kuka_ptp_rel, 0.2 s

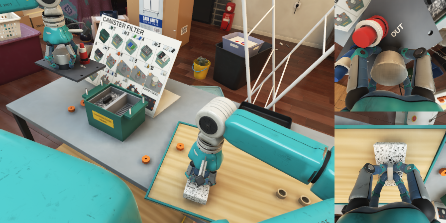R joints 73 77 -61 132 94 -88 24, 358 -272 58, 0 0 -100, 68 73 0, 15, tips 0 -15 122, 14 0 122, 0 14 122, -15 0 122. L joints 105 63 -78 86 -72 97 -54, 519 268 196, 0 1 -100, -17 -99 0, 52, tips 0 31 122, 33 0 122, 0 -33 122, -32 0 122. Torso joints 308. Base. Camera -12 -280 566, 74 23 -63, 35 -94 6

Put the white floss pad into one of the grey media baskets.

R: PTP_REL {A1 4.31, A2 -0.74, A3 2.39, A4 -1.60, A5 5.25, A6 -3.55, A7 1.48}
R: GRIP(0.6)
L: GRIP(36.4)
L: SET_middle({middle_x 1.0, middle_y 0.0, middle_z 0.0})
